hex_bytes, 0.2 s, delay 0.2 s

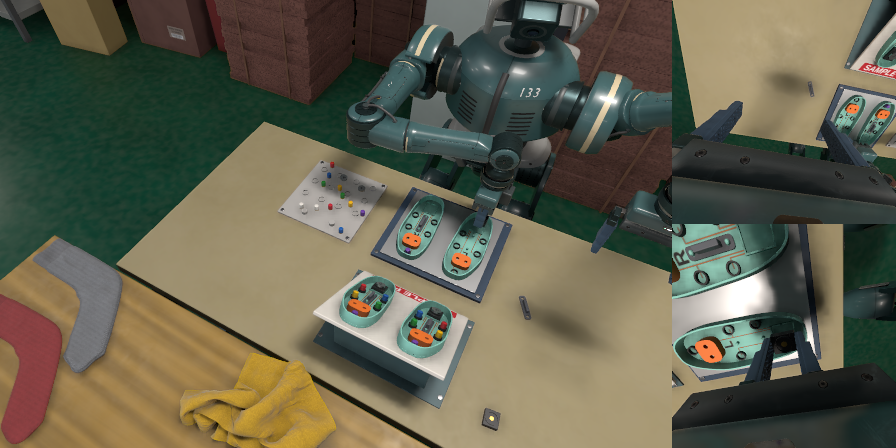R 341 842 710, 0 100 1, 50 -1 87, 31. L 488 627 433, 0 100 1, -86 -1 52, 110. Base. Camera 897, -1 77 63, 100 1 0

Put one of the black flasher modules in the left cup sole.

8017FF80B7FA7FF7F1CE0800800800800800800000800800800
